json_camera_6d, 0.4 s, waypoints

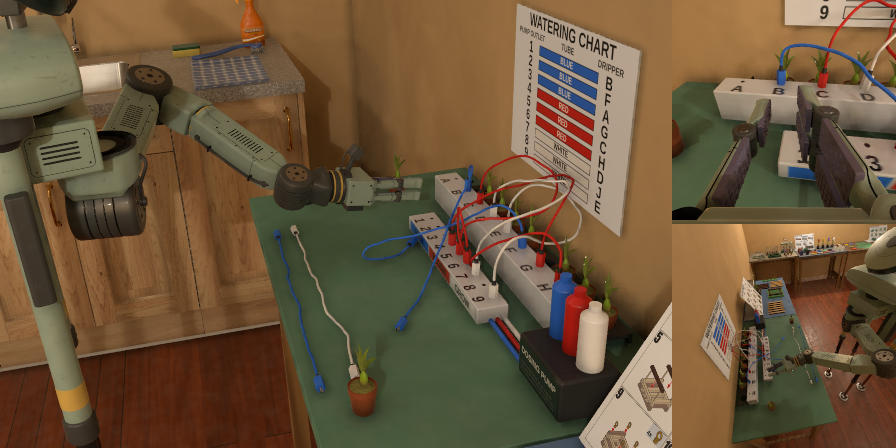R 148 -78 1555, 94 -3 35, 33 40 -86, 24. Base. Camera 720, -6 -90 -44
{"arm": {"position": [0.148, -0.078, 1.555], "rotation": [0.115, -0.918, -0.380, 0.329, 0.396, -0.857], "gripper": 0.024}, "base": [0.000, 0.000, 0.000]}

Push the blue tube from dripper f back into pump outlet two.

{"arm": {"position": [0.132, -0.081, 1.542], "rotation": [0.054, -0.879, -0.473, 0.080, 0.476, -0.876], "gripper": 0.024}, "base": [0.000, 0.000, 0.000]}
